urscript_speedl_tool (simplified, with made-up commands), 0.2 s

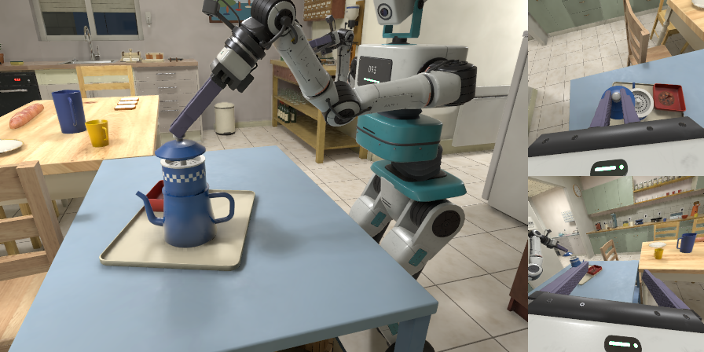R 130 52 1414, -81 19 -55, -48 31 82, 128. L -157 154 613, -67 73 -12, -17 0 99, 21. Camera 1254, 0 38 93, 100 0 0

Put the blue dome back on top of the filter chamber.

right: speedl(in_tool([0.000, 0.000, 0.000, 0.00, 0.00, 0.00]), a=5)
right: rq_move(0)
left: speedl(in_tool([0.003, 0.183, 0.001, -0.14, 0.01, 0.14]), a=5)
left: rq_move(255)
